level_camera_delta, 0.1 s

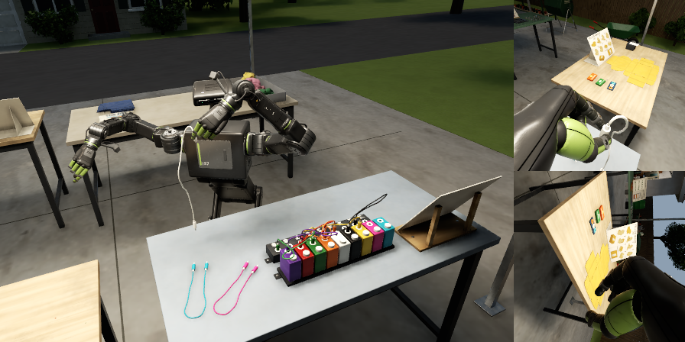R -795 706 1262, -65 72 -25, 36 0 -93, 13, tips 15 27 124, 15 66 125, 7 43 74, -10 40 66, -21 39 60. L -225 457 1081, -62 75 22, 35 1 94, 2, tips 15 -35 124, 16 -58 126, 7 -45 64, -10 -43 57, -22 -42 52. Base. Camera 935, -2 49 87, 100 4 0

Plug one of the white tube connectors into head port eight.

R500500500t500500500i499501500m500500499r500500500l500500500 L500500500500500500498t501494498i501507498m500500500r500500500l500500500 B500500500
